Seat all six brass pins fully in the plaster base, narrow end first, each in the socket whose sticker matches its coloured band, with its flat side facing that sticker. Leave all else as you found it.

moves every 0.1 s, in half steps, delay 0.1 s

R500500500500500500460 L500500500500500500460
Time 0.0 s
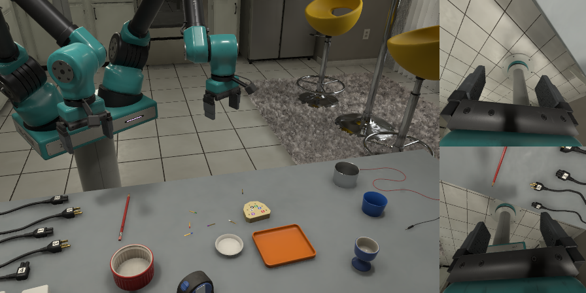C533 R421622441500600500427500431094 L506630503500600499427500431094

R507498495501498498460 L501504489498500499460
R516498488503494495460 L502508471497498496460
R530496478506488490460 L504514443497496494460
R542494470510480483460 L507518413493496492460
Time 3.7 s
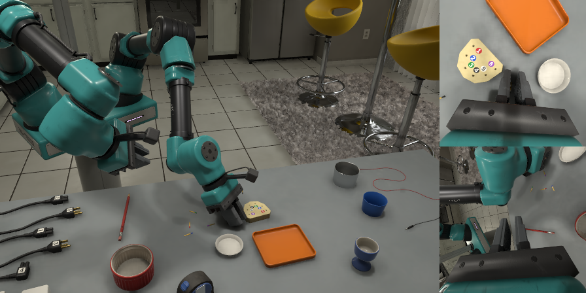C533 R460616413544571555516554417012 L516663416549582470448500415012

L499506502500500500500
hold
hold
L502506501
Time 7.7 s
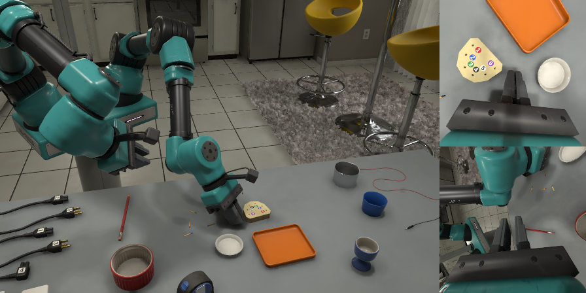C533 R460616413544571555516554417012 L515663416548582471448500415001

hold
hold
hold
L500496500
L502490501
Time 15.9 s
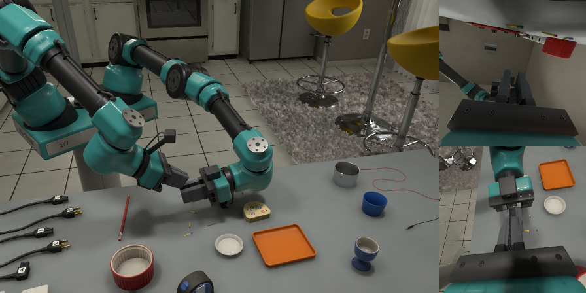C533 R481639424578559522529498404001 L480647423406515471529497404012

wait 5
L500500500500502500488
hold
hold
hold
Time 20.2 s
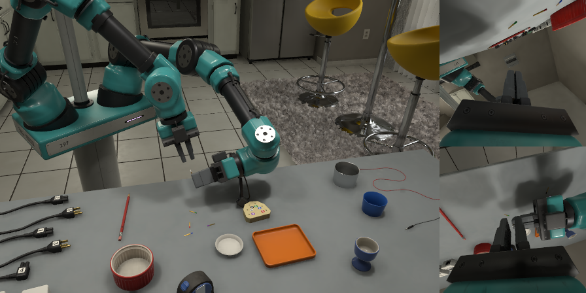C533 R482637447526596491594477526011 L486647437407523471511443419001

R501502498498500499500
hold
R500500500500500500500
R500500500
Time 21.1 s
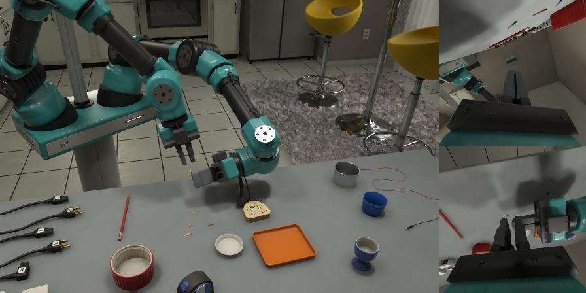C533 R482639447526596489593478529011 L486647437407523471511443419001

R507522488
R508518490
R507510492
R503504495
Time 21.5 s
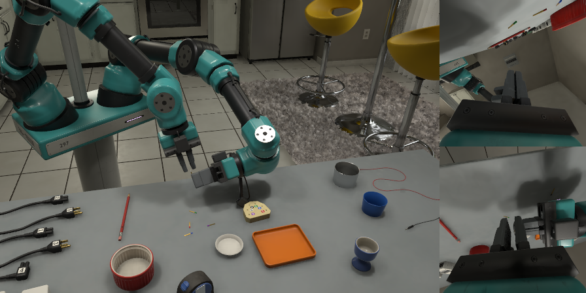C533 R482644445526596489593478530011 L486647437407523471511443419001

hold
R500500500500500500488
hold
hold
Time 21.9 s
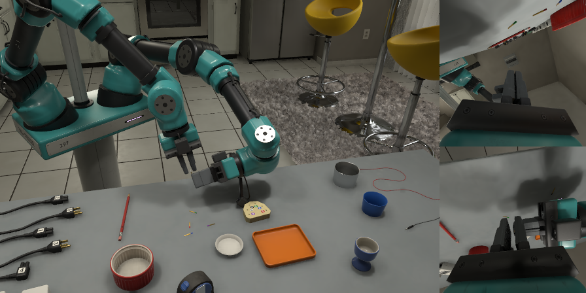C533 R483644444526596489593478530007 L486647437407523471511443419001

hold
hold
hold
L500500500500500500510
L500500500500500500508
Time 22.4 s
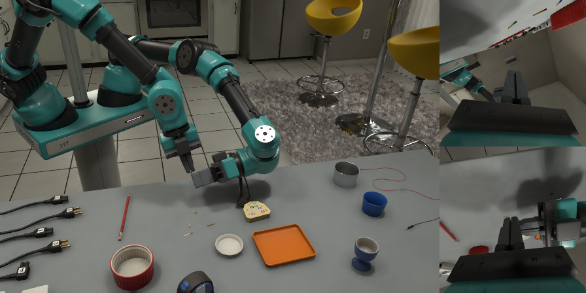C533 R483644444526596489593478530001 L486647437407523471511443419001

hold
hold
R498498503 L504498500
R494492506 L512498502
R499488506501504498500 L522498510
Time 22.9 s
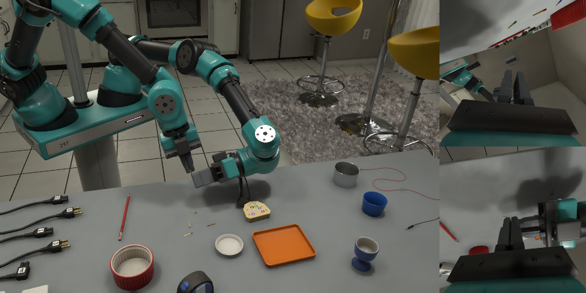C533 R483644444526596489593478530001 L487647437407523471511443419008

R507488504501512498500 L527494522504500500500
R518490501503528499500 L531488547514498496504
R529494498508548498500 L534482578524494493500
R533498493509560496500 L533480598532492492500
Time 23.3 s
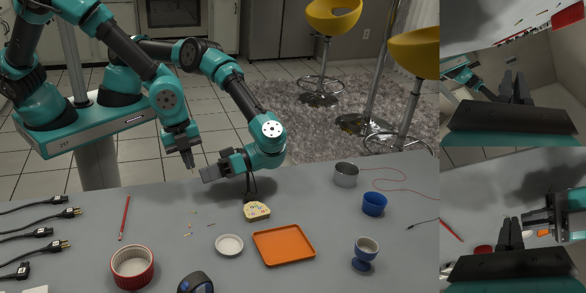C533 R483642445526596488594477523001 L491646440407524472511445417008

R535500490509566496500 L529480608537490491500
R535500490507566495500 L523480611537492491500
R536500488507566492500 L522478613534492492500
R536500485507566492500 L519480611533494491500
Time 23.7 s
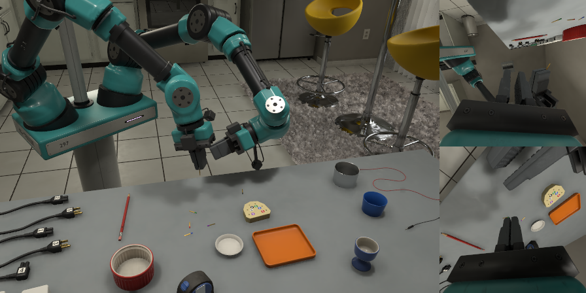C533 R492641443522596482592474471001 L499641465411538473515469406012

R536502485507568492500 L518480608530494491500
R535502483506568490500 L514484590524496495500
R535504483504566489500 L509488562515498497500
R533504482504566489500 L504494534508500498500
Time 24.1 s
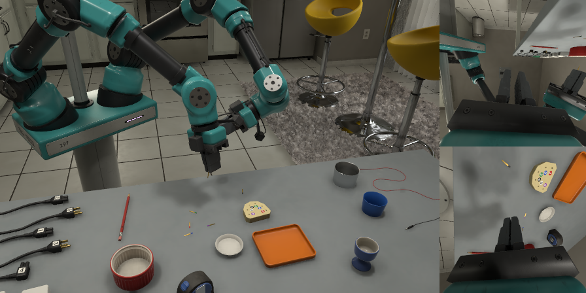C533 R499642440518596477564471428001 L503637488415548478519488403012

R532504479504568489500 L501498514
R530504478503568486500
R528504479502568485500
R526504478502566485500
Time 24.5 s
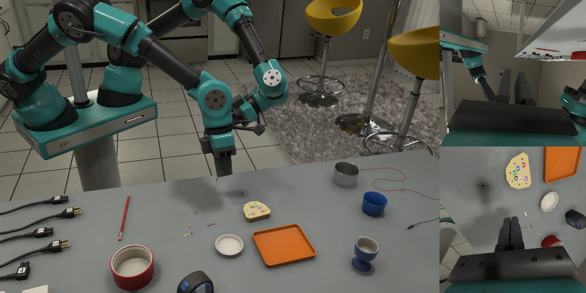C533 R506643435513595472517470406001 L503636492416550479519491402012

R526506478502566485500
R523506479500568484500
R522506480498568483500
R522506480499564481500
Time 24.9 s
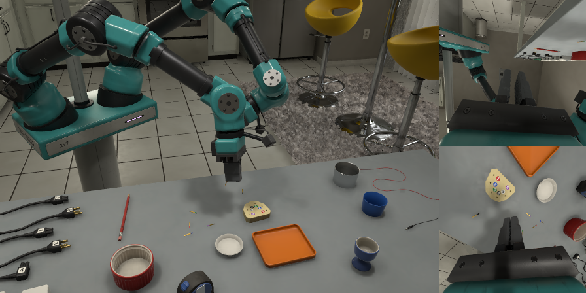C533 R512644430508594467465472411001 L503636492416550479519492402012

R520508481499566481500
R517508482499566481500
R518508485497564480500
R516510484496566479500
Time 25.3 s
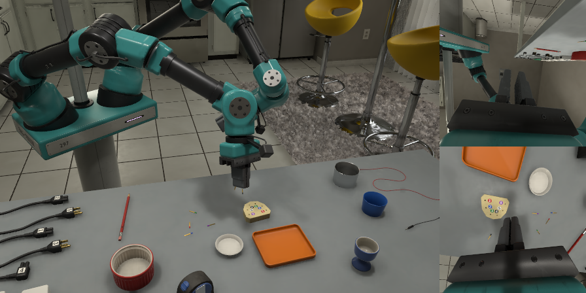C533 R516645426504593463423479440001 L503636492416550479519492402012

R515514485496566479500
R514516487496564479500
R512516491495562481500
R509518491495548484500
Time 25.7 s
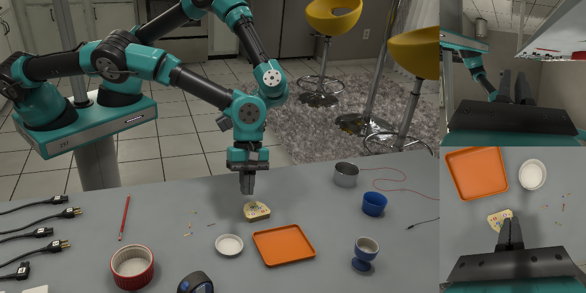C533 R520648423499592460401492485001 L503636492416550479519492402012

R510524494497526489500
R506520497497512496500
R503510499498504499500
hold
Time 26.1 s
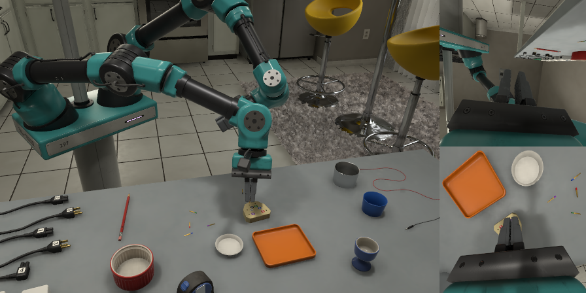C533 R521652422496591458401500510001 L503636492416550479519492402012

R500498500
hold
hold
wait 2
R496516500502500501500
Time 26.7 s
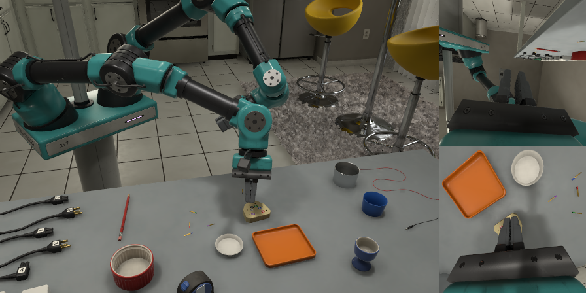C533 R521652422496591458401501510001 L503636492416550479519492402012

R491530500
R494526499502500501500
R498512499
R500508500
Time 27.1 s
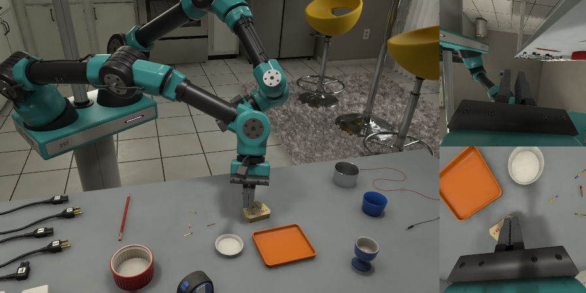C533 R520657422496591459401500510001 L503636492416550479519492402012

R500504500
R500506500
R500506500
R500504500
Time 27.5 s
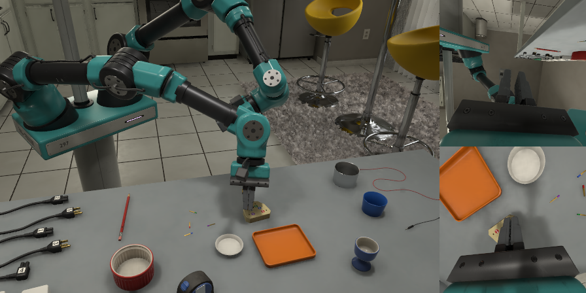C533 R520658422496591459401500510001 L503636492416550479519492402012

hold
R500502500
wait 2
R500504500
R500508500
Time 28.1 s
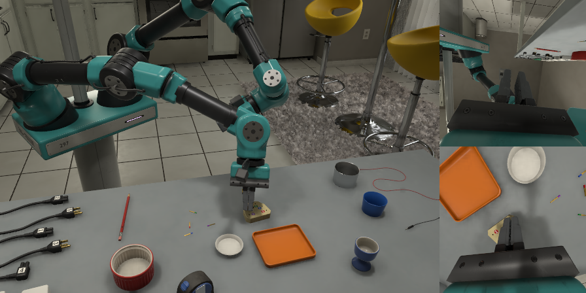C533 R520659422496591459401500510001 L503636492416550479519492402012

R500512500
R500512500
R500514500
R500512500
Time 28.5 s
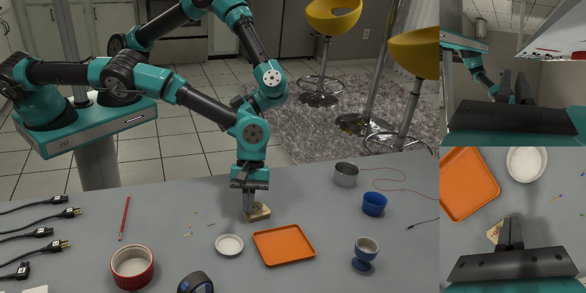C533 R520661422496591459401500510001 L503636492416550479519492402012

R500510500
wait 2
R500506500
R500502500500500500510
R500502500500500500508
hold
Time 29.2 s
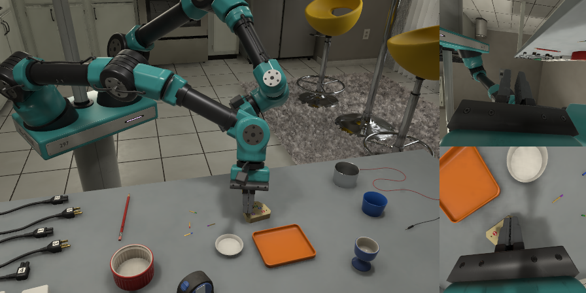C533 R520661422496591459401500510005 L503636492416550479519492402012

hold
hold
hold
R500488500
R499478502 L501500498503498499500
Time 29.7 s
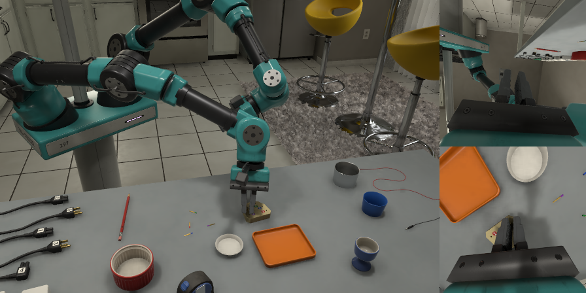C533 R520661422496591459401500510007 L503636492416550479519492402012

R495472502503496499500 L507506488506492497500
R488470500505488498504 L515514474512484491500
R479468500512470495500 L523522458520472484500
R469468503518454492500 L529528448529460477500
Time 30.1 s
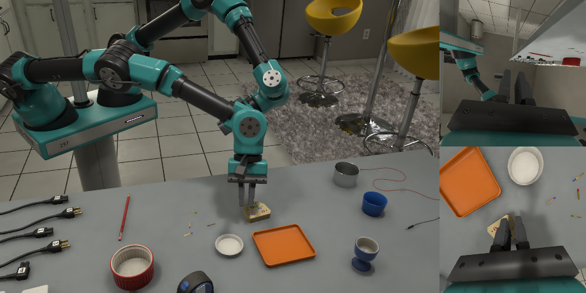C533 R519655422499592461400501503011 L505638488420555476527497404012

R463472505523446492500 L530530446535454474500
R462476506523444492500 L531528448535452474500
R464480507521446491500 L527526451535452474500
R464480507521448491500 L523526454535454474500
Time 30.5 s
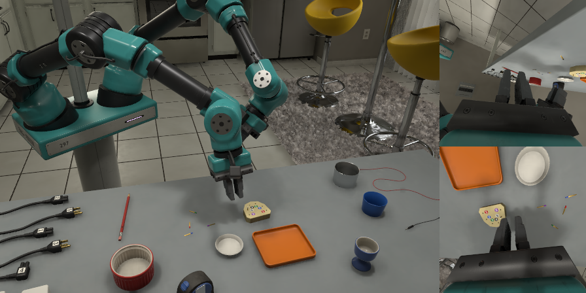C533 R511649423517596480407509464011 L512644477442575469559512420012

R464484507522450494500 L520524456533454473500
R463484509520450493500 L521524459533456473500
R458484509520450493500 L518526460532456475500
R457486511522450494500 L517526461532456475500
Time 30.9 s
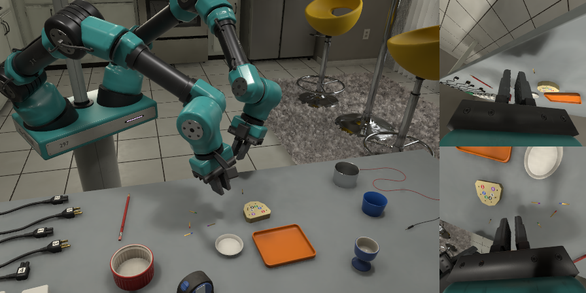C533 R504646425526597500425520438011 L516649468464590474582516445012

R455484511522446494500 L515526460532458475500
R452484512523444492500 L512530461532458475500
R448480512523446492500 L513534464530458475500
R448482512520452493500 L510536469529462477500
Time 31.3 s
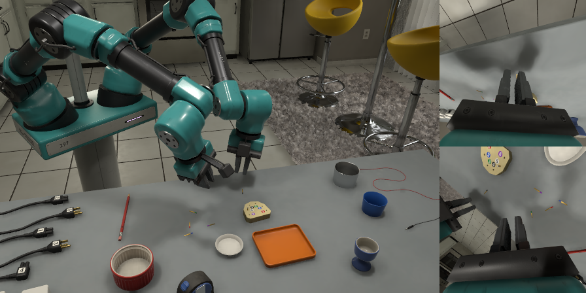C533 R492642428526592528460537416011 L519656459490599491598508481012

R457488511516464495500 L507536479520474484500
R471492507510478499500 L503530486509488491500
R485496503504488500500 L503518495
hold
